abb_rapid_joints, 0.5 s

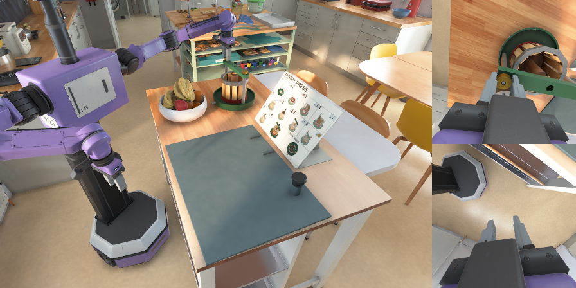R joints 119 59 57 119 -52 -87 -10, 440 -213 1033, 0 8 -100, 100 0 0, 38. L joints 155 86 41 49 -49 -131 67, 340 764 1142, 0 0 -100, 86 -51 0, 30. Torso joints 827. Base. Camera 1029 -525 1674, -40 66 -64, 86 51 -1
T_ROB_R: MoveAbsJ [119.2,58.7,57.4,119.0,-52.4,-86.8,-10.3], vmax, fine, tool0;
T_ROB_R: g_MoveTo 38.0;
T_ROB_L: MoveAbsJ [155.1,85.5,40.5,48.7,-49.4,-131.3,67.4], vmax, fine, tool0;
T_ROB_L: g_MoveTo 29.9;
Set_torso [826.9];
Set_base [0.0,0.0,0.0];

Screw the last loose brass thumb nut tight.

T_ROB_R: MoveAbsJ [119.2,58.8,57.4,119.0,-52.4,-86.9,-10.3], vmax, fine, tool0;
T_ROB_L: MoveAbsJ [153.3,85.6,42.7,48.5,-49.1,-132.0,-2.3], vmax, fine, tool0;
T_ROB_L: g_MoveTo 0.7;
